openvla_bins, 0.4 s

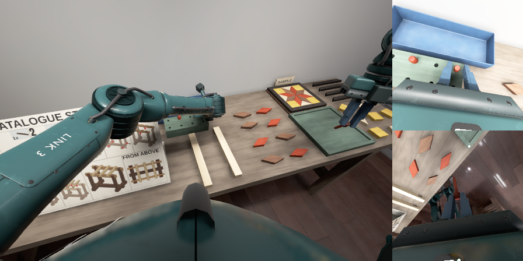R 438 -25 463, -9 83 56, 94 26 -23, 13. L 23 -84 724, -19 -3 98, 96 -20 18, 26. Base. Head 0 48. Camera 1349, 0 -67 -74

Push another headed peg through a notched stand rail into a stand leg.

128 128 128 128 128 128 0 128 130 130 128 128 128 1 128 128 128 128 128
